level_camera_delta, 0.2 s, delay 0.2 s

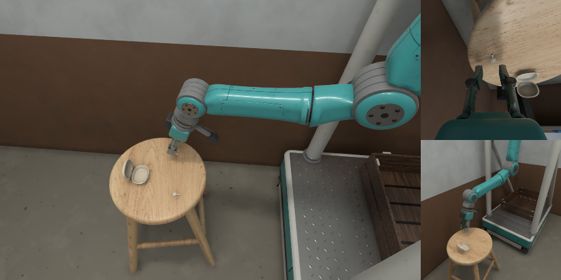R -109 721 520, -31 95 8, -25 0 -97, 34. Camera 1215, 0 80 60, 100 0 0

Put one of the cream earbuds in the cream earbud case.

R491527497500499500500
